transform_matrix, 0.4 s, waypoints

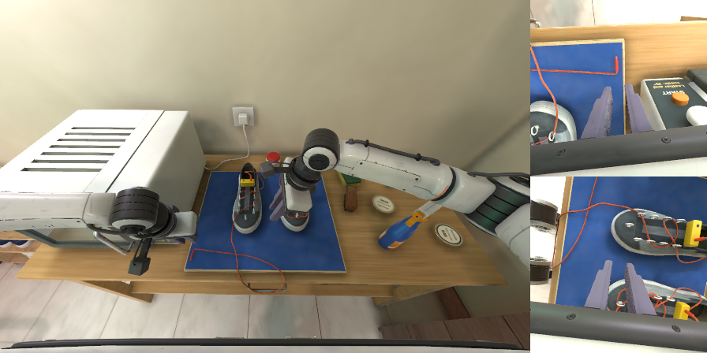R 424 -27 140, 7 28 -96, 100 2 8, 22. L 368 225 82, 21 3 -98, -10 100 1, 22. Base. Head 0 49. Camera 148 0 608, 66 0 -75, 0 -100 0
right matrix: -0.039 0.997 0.071 0.424 0.959 0.017 0.283 -0.027 0.280 0.079 -0.957 0.140; gripper: 0.022
left matrix: -0.973 -0.097 0.208 0.368 -0.094 0.995 0.026 0.225 -0.210 0.005 -0.978 0.082; gripper: 0.022
base: 0.000 0.000 0.000
head: 0.002 0.850

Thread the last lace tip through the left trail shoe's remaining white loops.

right matrix: -0.040 0.996 0.077 0.424 0.958 0.017 0.285 -0.027 0.282 0.085 -0.956 0.140
left matrix: -0.977 0.009 0.215 0.358 0.009 1.000 -0.004 0.224 -0.215 -0.002 -0.977 0.047; gripper: 0.010
base: 0.000 0.000 0.001
head: 0.000 0.849
